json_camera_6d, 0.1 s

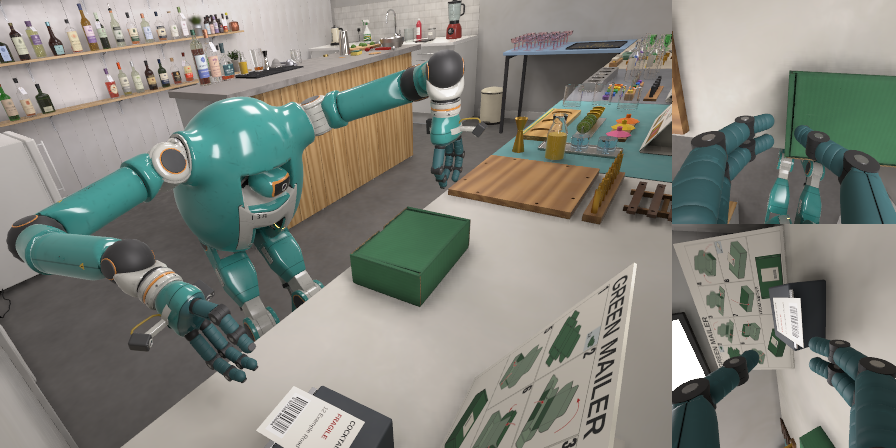R -125 178 539, 81 51 -29, -20 70 68, 50, tips 0 -34 145, 12 33 146, -12 33 146. L 250 -104 899, 16 85 50, -60 49 -64, 20, tips 0 19 145, 12 -18 146, -12 -17 146. Base. Camera 1326, -11 -88 -47
{"right": {"position": [-0.125, 0.178, 0.539], "rotation": [-0.551, 0.496, -0.671, -0.201, 0.701, 0.684], "gripper": 0.050, "thumb": [0.000, -0.034, 0.145], "index": [0.012, 0.033, 0.146], "middle": [-0.012, 0.033, 0.146]}, "left": {"position": [0.250, -0.104, 0.899], "rotation": [0.786, 0.202, -0.585, -0.598, 0.488, -0.636], "gripper": 0.020, "thumb": [0.000, 0.019, 0.145], "index": [0.012, -0.018, 0.146], "middle": [-0.012, -0.017, 0.146]}, "base": [0.000, 0.000, 0.000]}

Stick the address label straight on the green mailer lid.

{"right": {"position": [-0.129, 0.181, 0.531], "rotation": [-0.542, 0.455, -0.706, -0.204, 0.744, 0.636], "gripper": 0.050, "thumb": [0.000, -0.033, 0.145], "index": [0.012, 0.033, 0.146], "middle": [-0.012, 0.033, 0.146]}, "left": {"position": [0.250, -0.104, 0.899], "rotation": [0.787, 0.201, -0.584, -0.597, 0.487, -0.637], "gripper": 0.020, "thumb": [0.000, 0.019, 0.145], "index": [0.012, -0.018, 0.146], "middle": [-0.012, -0.018, 0.146]}, "base": [0.000, 0.000, 0.000]}
